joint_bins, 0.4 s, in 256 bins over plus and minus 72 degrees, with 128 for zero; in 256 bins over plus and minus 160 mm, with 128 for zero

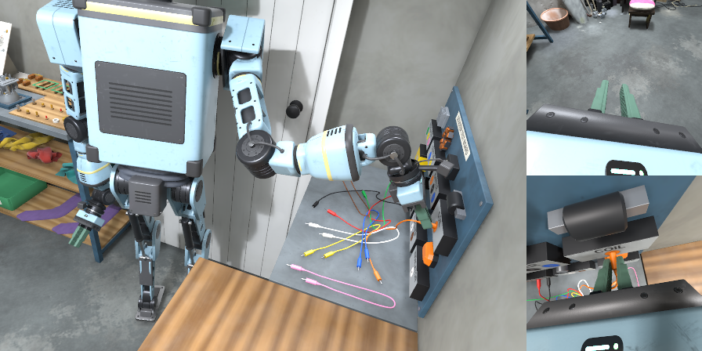R joints -54 11 114 84 55 -76 5, -373 -750 1064, -14 -60 -79, -98 22 1, 10. L joints 19 14 -117 29 91 -58 1, -120 326 504, -80 26 -55, 42 89 -19, 22. Torso joints 509. Base. Camera -1047 -377 1598, 82 2 -58, 10 -99 11

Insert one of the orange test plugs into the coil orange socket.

128 128 128 128 128 129 128 0 128 128 128 128 128 128 128 51 128 128 128 128
